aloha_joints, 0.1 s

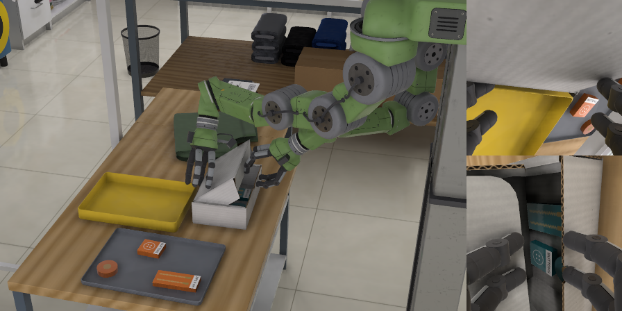R joints -41 -45 30 112 127 74 26, 402 -81 95, 73 0 -68, -68 0 -73, 34, tips 18 -25 147, 18 25 146, -18 25 147, -18 -26 146. L joints -36 38 23 22 18 -127 16, 550 -2 94, 3 54 -84, -44 76 47, 90, tips 19 54 147, 18 -52 147, -18 -53 147, -18 54 147. Torso joints 749. Base. Camera 40 1576 1141, 22 -84 -50, -97 -25 -1
[-0.627, 0.666, 0.410, 0.392, 0.306, -2.216, 0.272, 0.71, 0.019, 0.054, 0.147, 0.018, -0.052, 0.147, -0.018, -0.053, 0.147, -0.018, 0.054, 0.147, -0.711, -0.782, 0.525, 1.958, 2.212, 1.288, 0.459, 0.27, 0.018, -0.025, 0.147, 0.018, 0.025, 0.146, -0.018, 0.025, 0.147, -0.018, -0.026, 0.146, 0.749, 0.000, 0.000, 0.000]

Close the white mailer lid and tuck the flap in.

[-0.619, 0.596, 0.473, 0.430, 0.330, -2.218, 0.301, 0.70, 0.019, 0.054, 0.147, 0.018, -0.051, 0.146, -0.018, -0.054, 0.147, -0.018, 0.054, 0.147, -0.706, -0.775, 0.526, 1.944, 2.233, 1.302, 0.445, 0.27, 0.018, -0.025, 0.147, 0.018, 0.025, 0.146, -0.018, 0.025, 0.147, -0.018, -0.029, 0.147, 0.749, 0.000, 0.000, 0.000]
